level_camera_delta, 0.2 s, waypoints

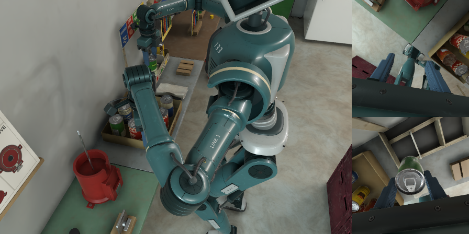R -133 731 1092, -1 100 -1, 46 1 89, 53. L -109 647 575, -1 100 0, -17 0 99, 61. Base. Camera 1692, -2 71 70, 100 3 0

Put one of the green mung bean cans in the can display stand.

R502501563501486501489 L500500500500500500500
